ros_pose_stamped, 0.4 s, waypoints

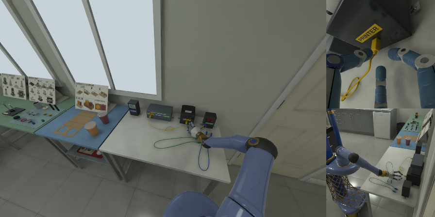R 730 68 53, 85 41 -33, -22 -29 -93, 27, tips 0 -22 146, 19 11 146, -18 11 146. Base. Camera 25 168 779, 77 16 -62, 20 -98 0
pose: {position: {x: 0.7304, y: 0.0675, z: 0.0529}, orientation: {x: -0.724, y: 0.374, z: -0.346, w: 0.464}}
gripper: {position: 0.0272}
thumb: {thumb_x: 0.0000, thumb_y: -0.0222, thumb_z: 0.1463}
index: {index_x: 0.0185, index_y: 0.0108, index_z: 0.1462}
middle: {middle_x: -0.0181, middle_y: 0.0110, middle_z: 0.1463}
base: {forward: 0.0000, left: 0.0000, turn_left: 0.000}

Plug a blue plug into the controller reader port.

pose: {position: {x: 0.7272, y: 0.0615, z: 0.0744}, orientation: {x: -0.734, y: 0.365, z: -0.368, w: 0.439}}
gripper: {position: 0.0216}
thumb: {thumb_x: 0.0000, thumb_y: -0.0192, thumb_z: 0.1453}
index: {index_x: 0.0155, index_y: 0.0088, index_z: 0.1452}
middle: {middle_x: -0.0151, middle_y: 0.0090, middle_z: 0.1453}
